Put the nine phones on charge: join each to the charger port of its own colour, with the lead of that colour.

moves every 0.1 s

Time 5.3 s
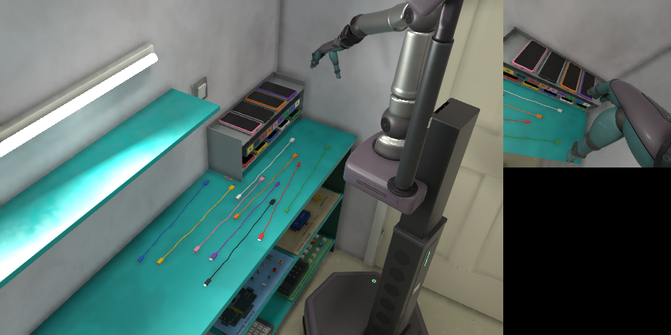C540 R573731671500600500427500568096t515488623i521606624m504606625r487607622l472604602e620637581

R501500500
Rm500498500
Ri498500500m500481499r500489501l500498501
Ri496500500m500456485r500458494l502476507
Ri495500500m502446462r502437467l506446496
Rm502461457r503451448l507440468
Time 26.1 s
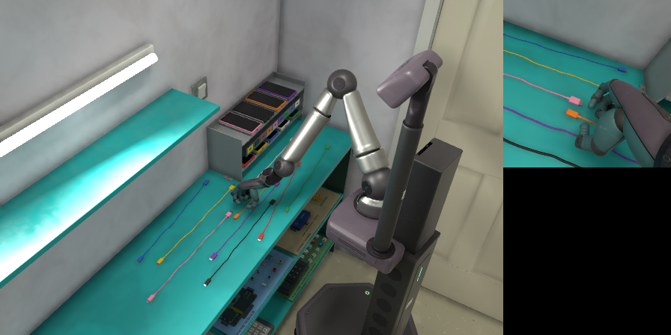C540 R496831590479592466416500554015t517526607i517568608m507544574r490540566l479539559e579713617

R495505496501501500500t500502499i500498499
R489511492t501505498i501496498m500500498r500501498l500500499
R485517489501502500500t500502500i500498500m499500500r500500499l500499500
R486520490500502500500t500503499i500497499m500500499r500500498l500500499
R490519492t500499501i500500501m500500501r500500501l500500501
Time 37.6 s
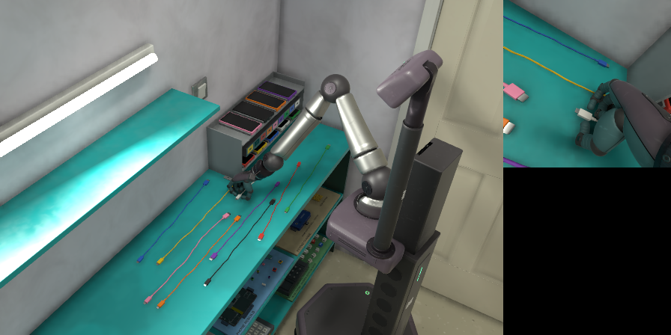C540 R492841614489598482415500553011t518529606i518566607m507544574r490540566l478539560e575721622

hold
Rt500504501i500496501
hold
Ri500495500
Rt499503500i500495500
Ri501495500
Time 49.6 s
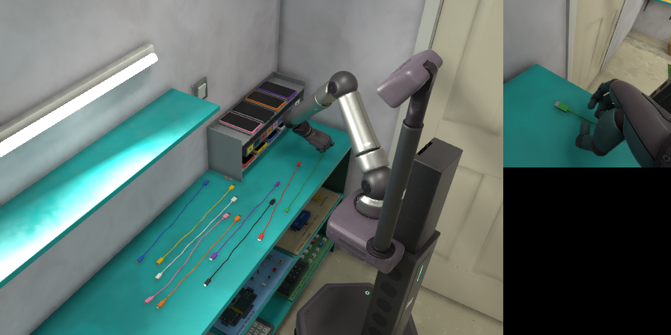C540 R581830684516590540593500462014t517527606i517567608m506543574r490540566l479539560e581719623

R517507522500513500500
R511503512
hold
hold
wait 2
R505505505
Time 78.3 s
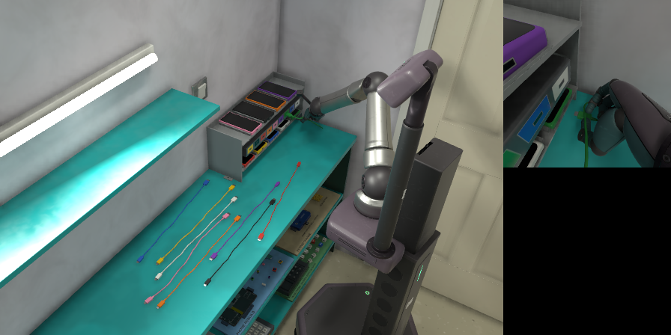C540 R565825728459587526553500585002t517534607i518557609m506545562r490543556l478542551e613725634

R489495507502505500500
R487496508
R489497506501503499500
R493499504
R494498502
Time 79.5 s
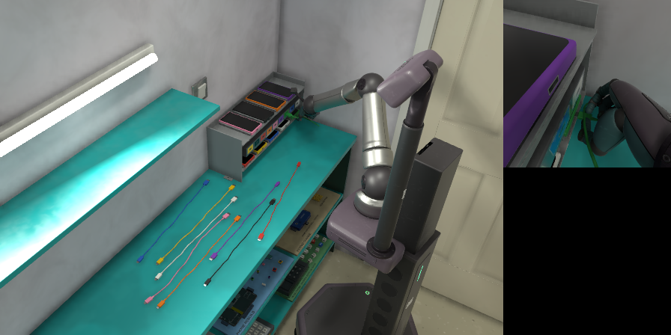C540 R560825731461587529557498582002t517534607i518557609m506545562r490543556l478542551e609728636

R499499499499501501500
R499498500498501502500t501511494i502489493m500500501l500499501
R497498500t502515492i503486491
R495499501499501501500t503518490i504483489
R494499500t503521487i504480486l501500500
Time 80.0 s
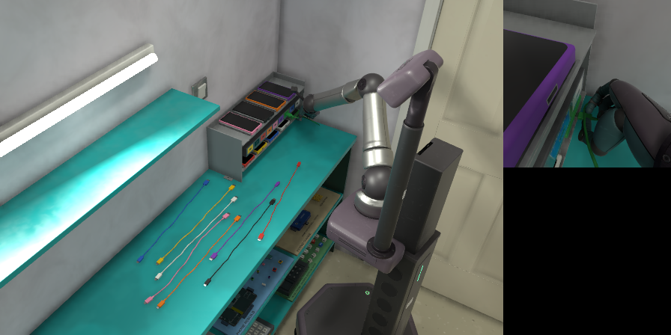C540 R560824731460587528558500581002t516534607i518557609m506545563r490543556l478541551e610728636

Rt504524485i505478484
Rt505526482i506476481
Rt506528480i506474478
Rt507529479i507472476
hold
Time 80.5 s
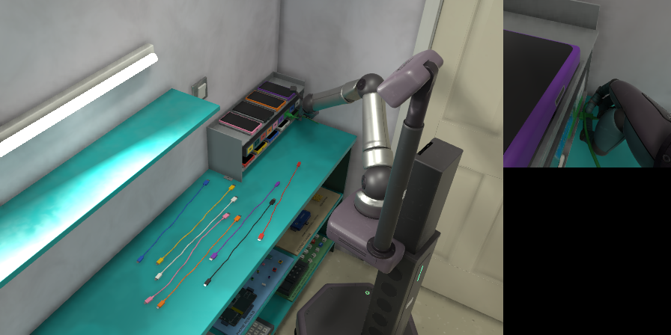C540 R559824732460587528558500581001t515536606i518558609m506545563r490543556l478541551e609728636

Rt507529478
hold
hold
R497500499500501500500
R495500500
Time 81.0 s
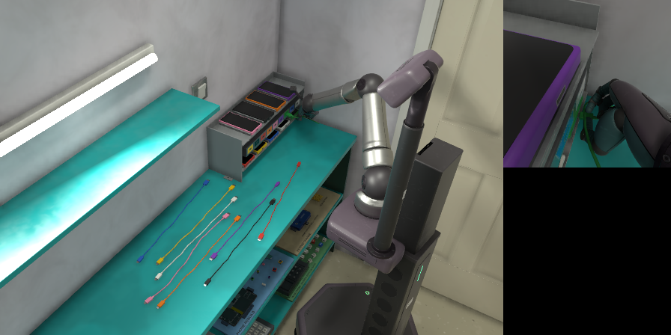C540 R559824732460587528559500581000t514536606i518559610m506545563r490543556l478541551e609728636

R493500500
R492500500500501500500
R492500500t507525481i507472477r500500501
R493500500t505515490i504482487m500499504r500498503l500499501
R496500499t505499499i501498496m500499508r500499505l501498506
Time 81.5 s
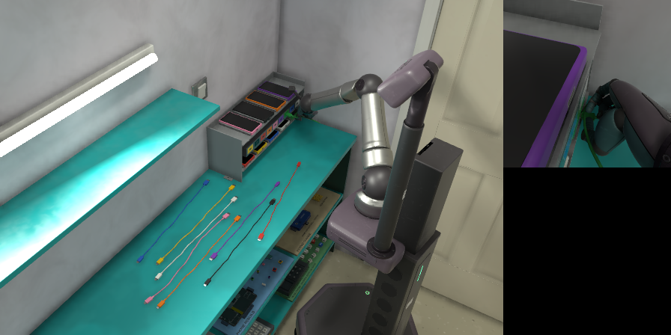C540 R558824732461587529560500580000t514537606i518559610m506544566r490542558l478541552e608729637

R497500498501499499500t504493502i499505498m500500508r500499505l500499505
Rt504493502m500501504r500499504l500499503
Rt501494501i499505500m500500502r500500502l500500502
R501499499500500500500t500498500i499503500m500500502r500500502
Ri500501500r500500502l500500502
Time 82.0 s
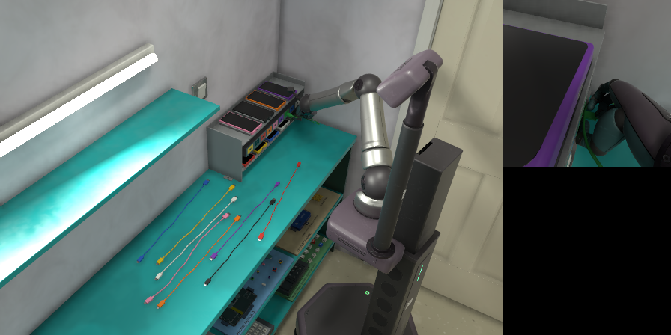C540 R557824732461587529559499581010t518529607i517565608m506544573r490541564l478539558e607729637

R507501496500499500500t500501500i500499500m500500502
R518506490500497500500t500502499m500499501r500499502l501500502
R523508488500496500500t500505497i501496498m500499499r500499500l501500500
R519506490t499500500i500499500m500500501r500500501l500500501
Rt500499501m500500501
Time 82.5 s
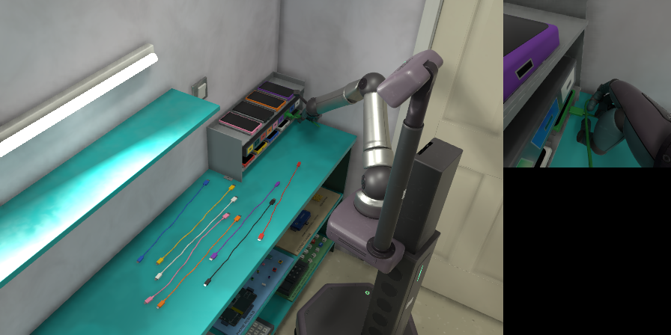C540 R563827729460587528556499583006t517532606i518563607m506544574r490540565l479539559e610727636

hold
Rt500504500i500495500
Rt500505500
Ri501495500
Ri500497500
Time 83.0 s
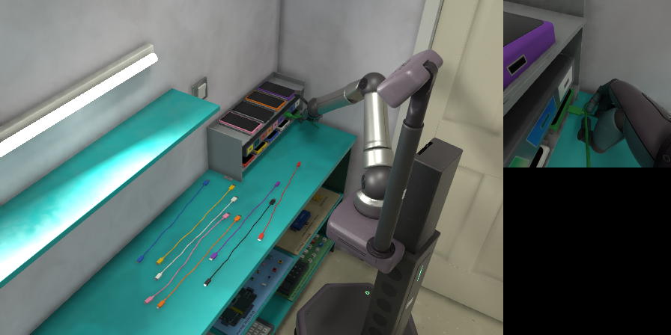C540 R563827729460587528556500583000t518536607i518558608m506543574r490541566l478539560e611727635

Rt500501500i500498500
Rt500497500i500499500
Rt500504497i501493497m500500499r500500499l501500499
Rt500502500i500499500m500501500r499500500l501500500
R498499500t501507497i501494497m500500499r500500499l500500499
R493497502t500500501i500503501m500500501r500500501l500500501
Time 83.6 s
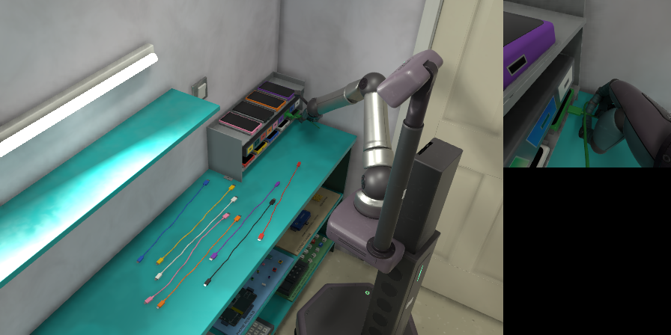C540 R563827729460587528556499583000t518539605i519554607m506544573r490540565l479539559e611727635

R489497504t500499501
R485497504t500498502
R486498504i499501501
R485497503500499501500l500500499
R486498502
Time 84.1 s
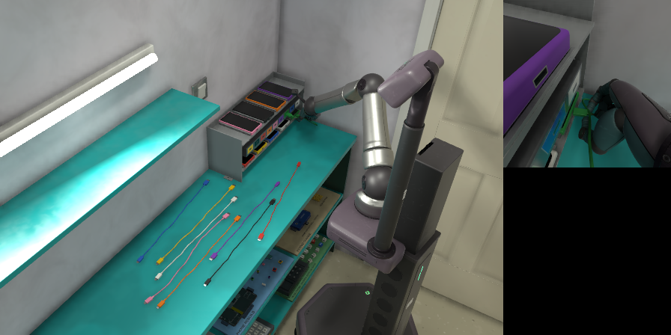C540 R561826731460587528557500582000t517536607i518559608m506544575r490540566l479539560e609728636

hold
Rt501504497i501496498m500500499r500500499
Rt502510495i502491496m500500497r500500497l500500498
R491499500t501508496i501492496r500500498
R494499499t501503498i501495498m499500500l501500500
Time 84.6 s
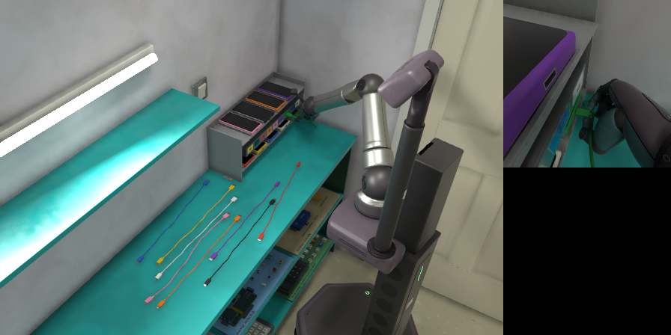C540 R560826731460587528557500582000t516537606i518560607m506544571r490540564l478539558e609729637

R495499499t501495501i500502500m500500502r500500502
Rt502493502i500504500l500500502
Rm500500503
Rt500497500i499502500
R508499495
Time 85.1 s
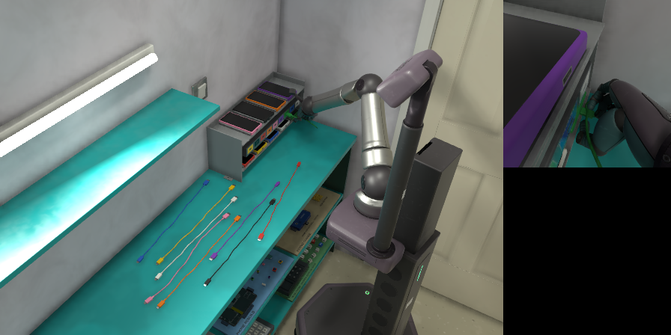C540 R558826731459587527556500583009t518530607i518564608m506543575r490540566l478539560e608729637

R519499491t500500499
R523499489
R518499492i500499500
hold
hold
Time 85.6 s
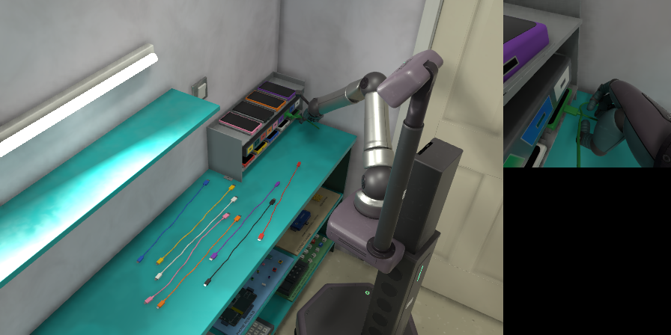C540 R564826728459587527556500583008t518530606i518564608m506543575r490540566l478539560e611726635

hold
hold
hold
hold
R500498498
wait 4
R500499499e505503502
Re513507505
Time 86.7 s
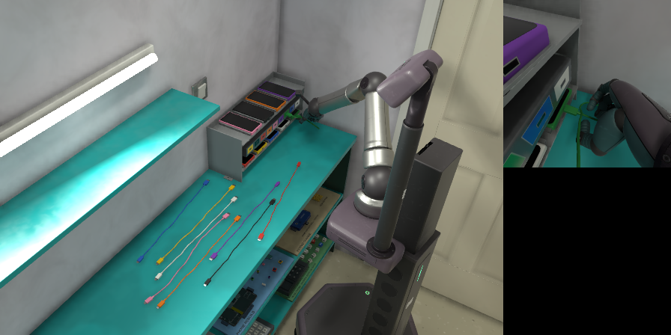C540 R564826728459587527556500583008t518530606i518564608m506543575r490540566l478539560e612726635

Re521512507
Re525515508
hold
Re513509504
hold
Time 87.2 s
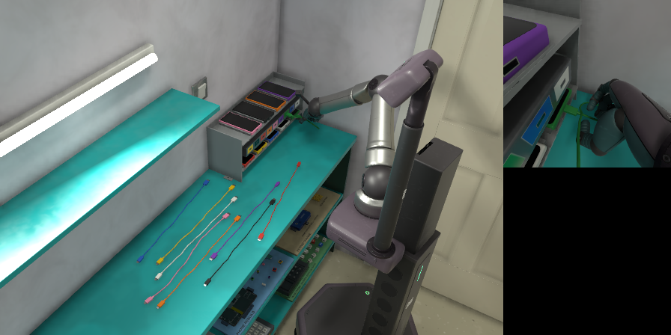C540 R564826728460587527556500583008t518530606i518564608m506543575r490540566l478539560e619730637

hold
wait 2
R501499500
B500501500
R502499502 B499502500
R503499503 B499504500
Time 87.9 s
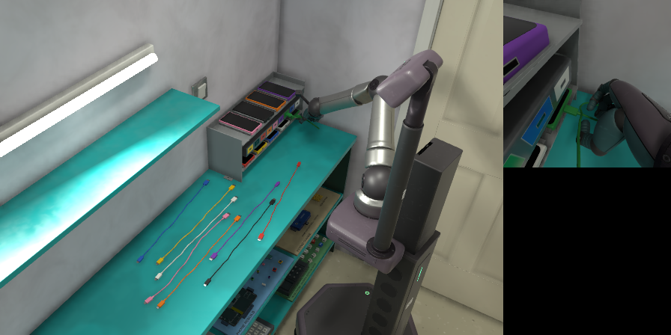C540 R564826728459587527556500583008t518530606i518564608m506543575r490540566l478539560e620730637

R504499505 B499506500
R505499506 B499508500
R505499508 B498509500
R507499509 B498510500
R508499511 B498511500
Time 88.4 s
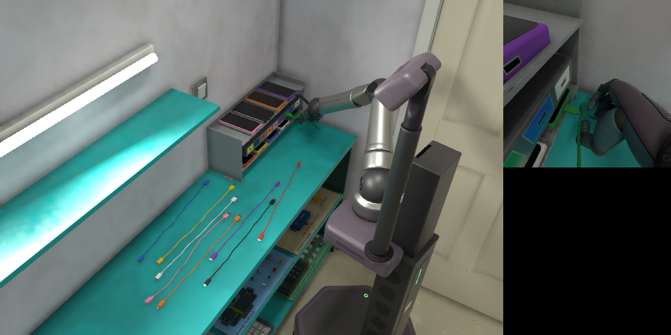C540 R564826728460587527556500583008t518530606i518564608m506543575r490540566l478539560e618732634

R508499512 B498513500
R508499513 B497514500
R509498514 B497515500
R510498515 B497515500
R511499517 B497516500
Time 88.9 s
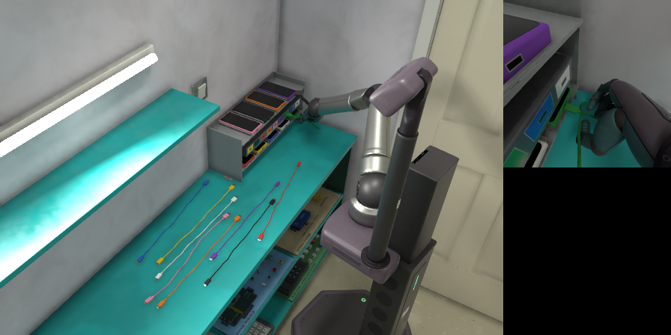C540 R564826727459587527556500583008t518530606i518564608m506543575r490540566l478539560e616734629

R511499518 B497516500
R512499518 B496517500
R512499518 B496517500
R512499518 B496518500
R512498518 B497518500
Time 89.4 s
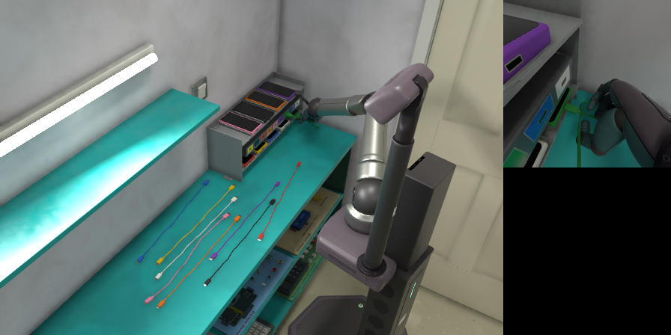C540 R564826727459587527556500583008t518530606i518564608m506543575r490540566l478539560e613739624

R512499518 B497517500
R512498518 B497517500
R512499517 B497516500
R511499516 B497516500
R510499516 B497515500
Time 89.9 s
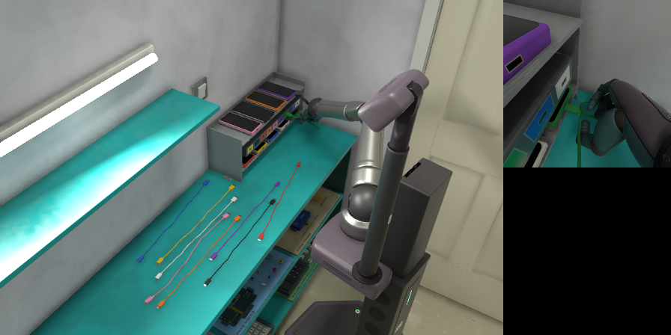C540 R564826727459587527556500583008t518530606i518564608m506543575r490540566l478539560e610745618

R510499515 B497515500
R510498514 B497514500
R509499513 B497513500
R508499512 B498511500
R507499511 B498510500
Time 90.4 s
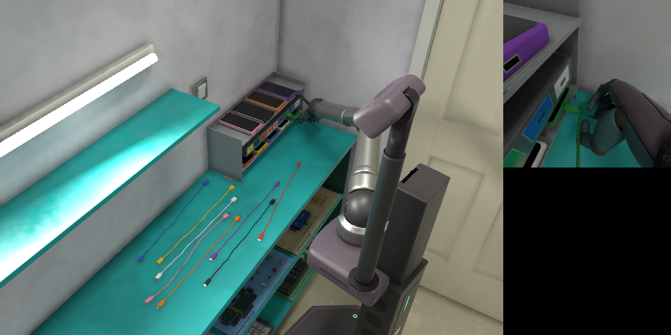C540 R564826727459587527556500583008t518530606i518564608m506543575r490540566l478539560e607750614

R506499509 B498509500
R506499507 B498507500
R505498505 B499506500
R503499505 B500504500
R502499503 B500503500
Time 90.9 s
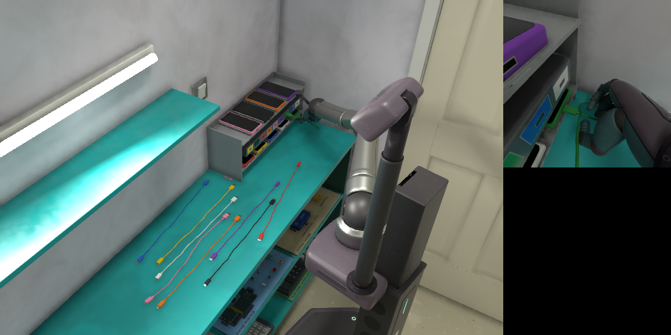C540 R564826728459587527556500583008t518530606i518564608m506543575r490540566l478539560e605754612

hold
hold
R501498499
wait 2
R506486489t500499500i500501500
R512474479
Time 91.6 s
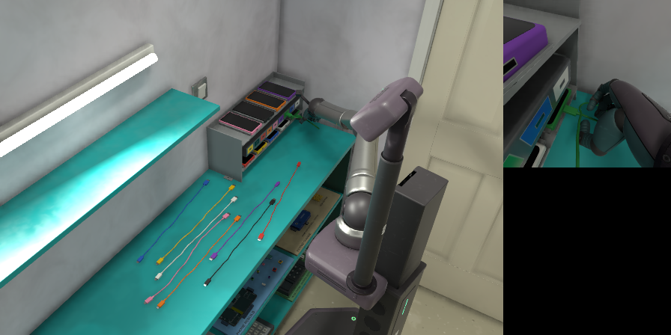C540 R564826728459587527556500583009t518530606i518564608m506543575r490540566l478539560e605754612

R516461467
R515456460
R512454456
R509454453t500497500i500503500
R504458451500502500500
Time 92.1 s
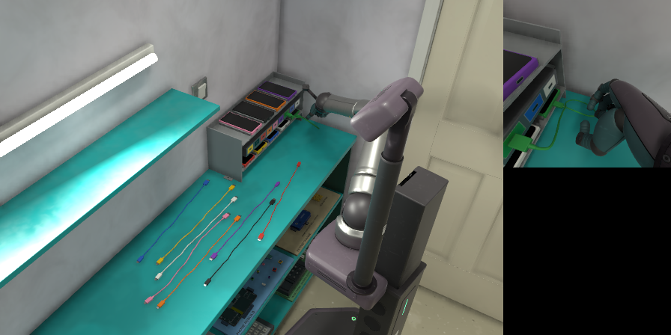C540 R570809713459587528556500583011t518529606i518565608m506543575r490540566l478539560e614733601

R496465448499504500500
R481479445499510500500
R468493444499517499500
R458504443499521499500
R454509444499523499500
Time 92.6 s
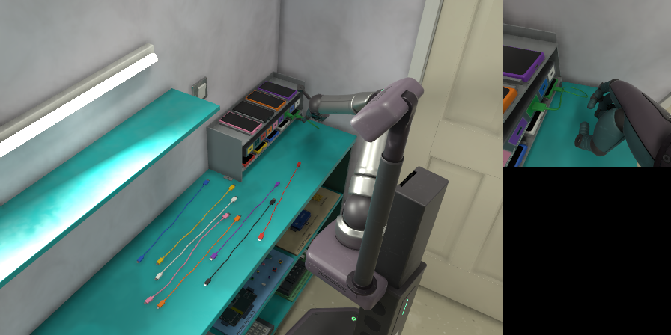C540 R562802693464587533568500573014t518527606i518567608m506543575r490540566l478539560e607715589

R452511444499524499500
R451512445499524499500
R451513445500524499500e455502506
R451514444499524500500
R450514444499524500500
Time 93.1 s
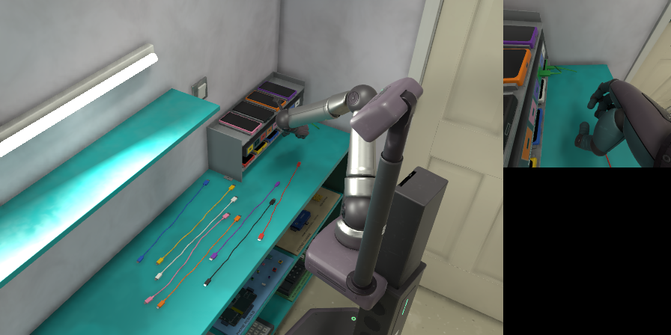C540 R544807672477588542588500547014t518527606i518567608m506543575r490540566l478539560e589712590

R450514444499524500500
R450514445499523499500
R450514445499523499500
R451514445498523499500
R451513445499524500500
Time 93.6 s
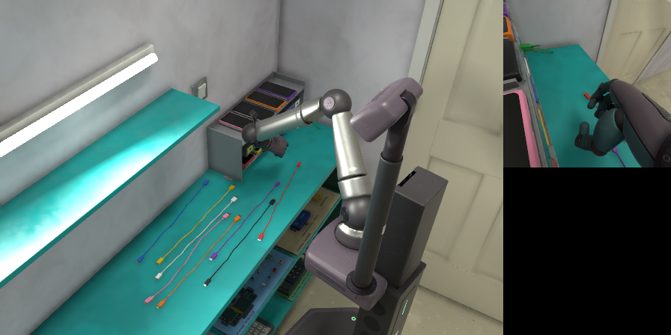C540 R524812651492588546599500517014t518527606i518567608m506543575r490540566l478539560e569719593

R452513445499524500500
R452513445499524500500
R452514445498523500500
R452514446498523500500
R453514446499523500500
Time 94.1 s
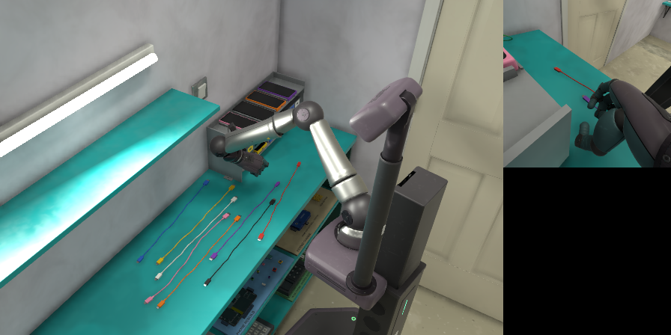C540 R505818629507589545599500484014t518527606i518567608m506543575r490540566l478539560e548731592

R453514447499523500500e449534482
R455517448499523501500e451534479
R457520451499523501500
R462525457499521501500
R469527465499518500500
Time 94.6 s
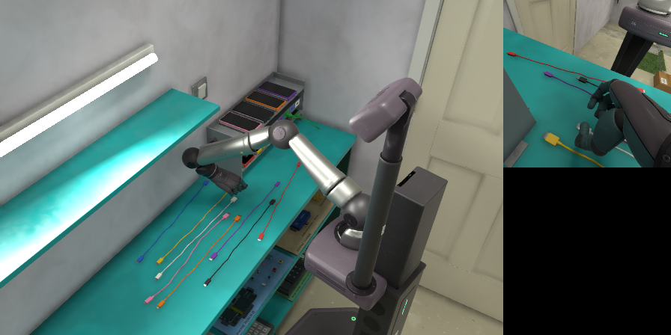C540 R487825609521590539589500454014t518527606i518567608m506543575r490540566l478539560e529745585

R480521477500512500500
R491512488500507501500
R498504496
hold
hold
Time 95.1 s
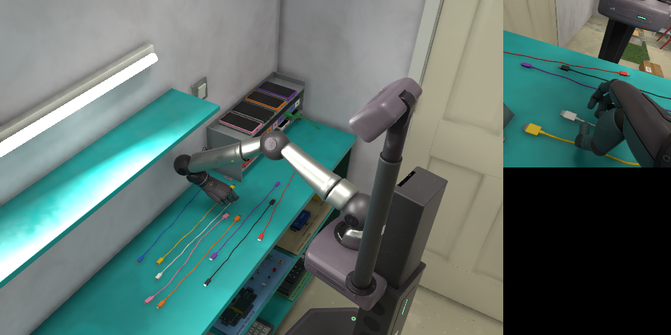C540 R482831603524590537583500444014t518527606i518567608m506543575r490540566l478539560e524752583

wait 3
R502499501
hold
hold
R507506506
R512512511
R516519515
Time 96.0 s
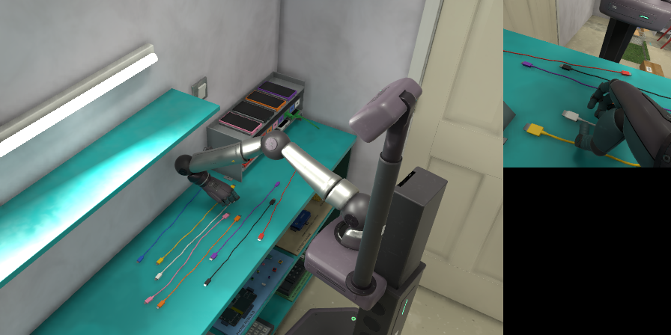C540 R483832605524590537583500444014t518527606i518567608m506543575r490540566l478539560e525753584

R515521514
R511521510
R508519506
R504516503
R502513501
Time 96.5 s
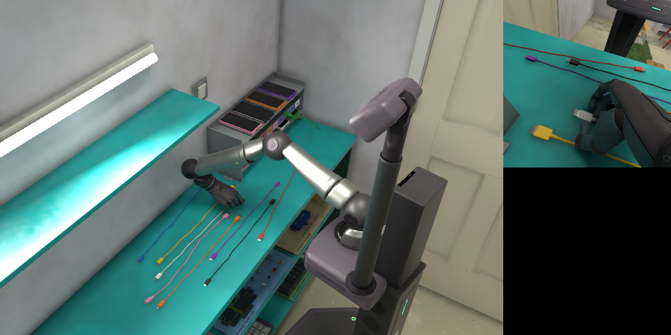C540 R487840609524590537583500444014t518527606i518567608m506543575r490540566l478539560e526756587

hold
R501505500i499500500
Rt500505501i500496501
hold
Ri500496501
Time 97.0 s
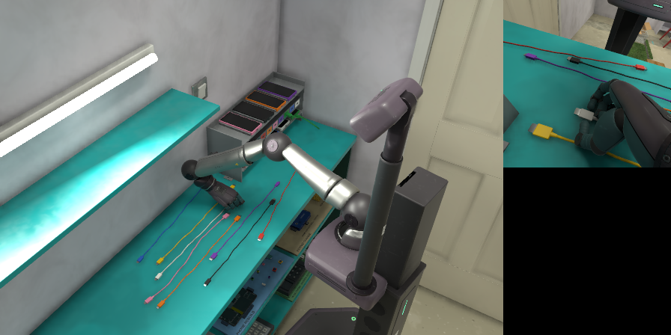C540 R487841609524590537583501444011t519529606i518565607m506543575r490540566l478539560e526757587

Rt499503500i500496500
Ri500495500
hold
Rt498498500i500496501
Ri500496501
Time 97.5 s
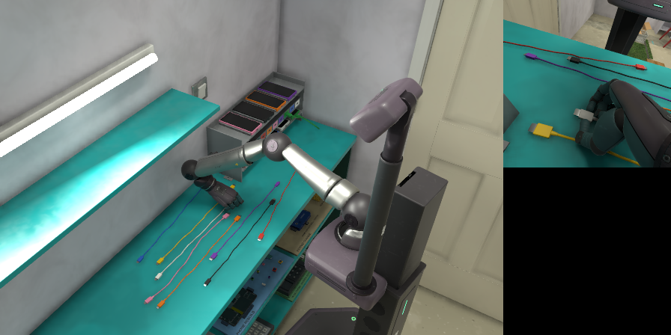C540 R487841609524590537583501444007t519530606i518560607m506543575r490540566l478539560e526757587

hold
Rt499499501i500496501
Rt499502500i500499500m500500499
Rt500508498i501494498m500500497r500500498l501500498
Rt500513495i502490494r500500497
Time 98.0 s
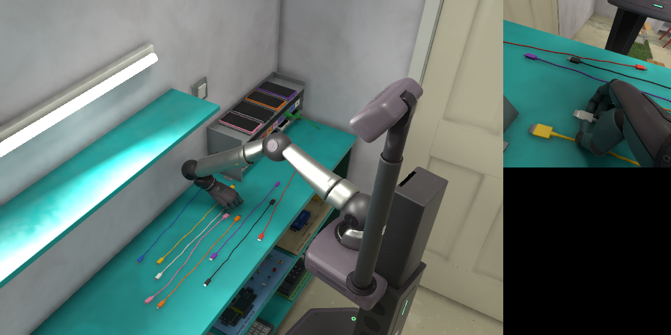C540 R487841609524590537583501444005t519531606i519558607m506543573r490540566l479539559e526757587

Rt500514494i502488494m500500497l501500497
Ri502487493m500500497r500500497
R502500499t500514493m500500497r500500497l501500497
R502494500i501486493m500500497r500500497
R503483499
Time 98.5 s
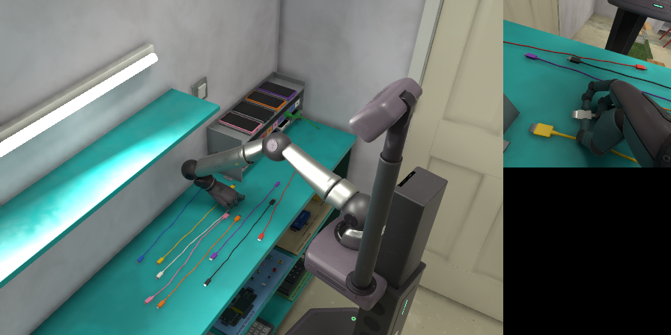C540 R487841609524590537583501444004t518533606i524558608m506543568r490540561l480539555e526756587

R502473499m500500497r500500497l500500498
R502474499t501510495i503488494m500500497l500500498
R501483500t500506497i502492496m500500497r500501497l500500498
Rm500501497l500501498
Rr499501499
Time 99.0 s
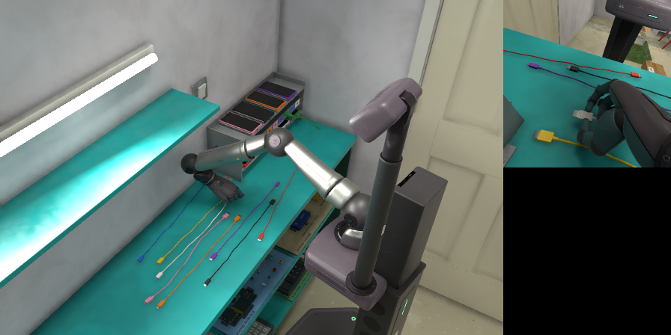C540 R487834609524590537583500444004t518532607i519559609m506544564r491541557l479540552e528752587

Rm500501499r499501499
hold
Rr500502499l500501500
R503499501
R512493508501495499500
R522485518502490498500
R535478529503484498500
